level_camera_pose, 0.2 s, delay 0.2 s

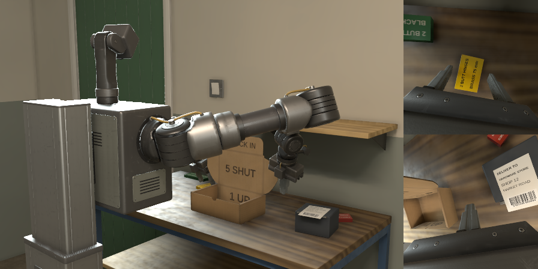R 281 459 1572, 1 91 40, 72 28 -64, 0. L 19 563 2073, 32 92 24, 59 0 -81, 81. Base. Camera 598, 0 17 99, 100 1 0
R570615643501591540572528436000 L505641768532592524559500419081 B500500500

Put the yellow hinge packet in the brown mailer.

L505645768533591524559500419050
